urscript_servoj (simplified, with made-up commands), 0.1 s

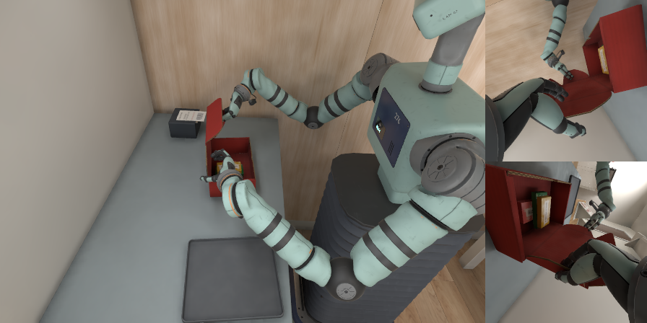R joints 29 23 9 101 91 -90 -78, 571 -226 160, 84 11 -53, -13 99 0, 2, tips 13 30 105, 18 44 106, 4 46 106. L joints 34 21 -14 98 94 -61 -84, 557 42 170, 78 -44 -45, 34 90 -28, 61, tips 13 -3 105, 18 -77 105, 4 -76 105. Torso joints 291. Base. Camera 440 638 720, 3 -75 -66, -100 -6 2
right: servoj([0.5130, 0.4067, 0.1657, 1.7647, 1.5894, -1.5644, -1.3670])
right: rq_move(248)
right: set_thumb([0.013, 0.030, 0.105])
right: set_index([0.018, 0.044, 0.106])
right: set_middle([0.004, 0.046, 0.106])
left: servoj([0.6009, 0.3724, -0.2488, 1.7058, 1.6445, -1.0628, -1.4605])
left: rq_move(61)
left: set_thumb([0.013, -0.003, 0.105])
left: set_index([0.018, -0.077, 0.105])
left: set_middle([0.004, -0.076, 0.105])
set_torso([0.291])
set_base([0.000, 0.000, 0.0000])

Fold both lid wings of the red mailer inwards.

right: servoj([0.5134, 0.4068, 0.1661, 1.7632, 1.5886, -1.5639, -1.3678])
right: rq_move(254)
right: set_thumb([0.014, 0.044, 0.099])
right: set_index([0.017, 0.035, 0.101])
right: set_middle([0.004, 0.043, 0.103])
left: servoj([0.6015, 0.3721, -0.2490, 1.7049, 1.6444, -1.0629, -1.4604])
left: rq_move(59)
left: set_thumb([0.013, -0.002, 0.105])
left: set_index([0.018, -0.078, 0.105])
set_base([0.000, 0.000, -0.0001])
